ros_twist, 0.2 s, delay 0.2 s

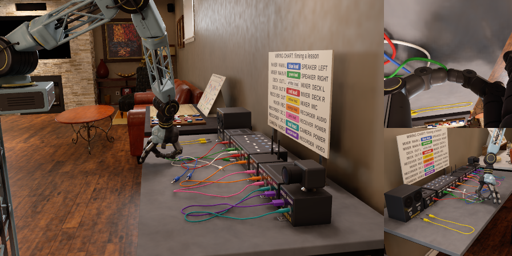R 612 91 29, 4 43 -90, -93 34 12, 0, tips 0 -12 158, 30 98 175, 0 6 162, -30 96 176. Camera 284 -1398 469, 29 94 -20, 95 -30 -3

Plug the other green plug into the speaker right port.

twist: {linear: {x: 0.003, y: 0.010, z: 0.000}, angular: {x: 0.00, y: 0.00, z: -0.05}}
gripper: {position: 0.000}
thumb: {thumb_x: 0.000, thumb_y: 0.000, thumb_z: 0.000}
index: {index_x: 0.000, index_y: 0.000, index_z: 0.000}
middle: {middle_x: 0.000, middle_y: 0.000, middle_z: 0.000}
ring: {ring_x: 0.000, ring_y: 0.000, ring_z: 0.000}
